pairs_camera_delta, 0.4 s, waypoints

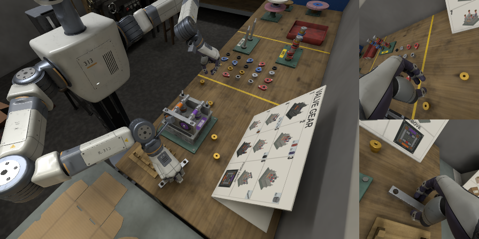R -23 198 645, 5 59 80, 70 55 -46, 28, tips 15 25 124, 24 68 125, 6 68 125, -10 40 66, -21 39 60. L 140 -226 806, 6 59 80, -100 5 4, 12, tips 15 -33 125, 24 -60 126, 7 -60 125, -10 -41 66, -21 -39 60. Camera 657, -6 -59 -80

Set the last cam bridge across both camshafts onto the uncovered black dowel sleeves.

R: position x=+0 y=+4 z=+6 grip=-2 thumb thumb_x=+0 thumb_y=+3 thumb_z=+0 index index_x=+0 index_y=-2 index_z=+0 middle middle_x=+0 middle_y=-2 middle_z=+0 ring ring_x=+0 ring_y=+0 ring_z=-1 little little_x=+0 little_y=+0 little_z=+0 | L: position x=+0 y=+0 z=+0 grip=+1 thumb thumb_x=+0 thumb_y=+0 thumb_z=+0 index index_x=+0 index_y=+0 index_z=+0 middle middle_x=+0 middle_y=+0 middle_z=+0 ring ring_x=+0 ring_y=+0 ring_z=+0 little little_x=+0 little_y=+0 little_z=+0
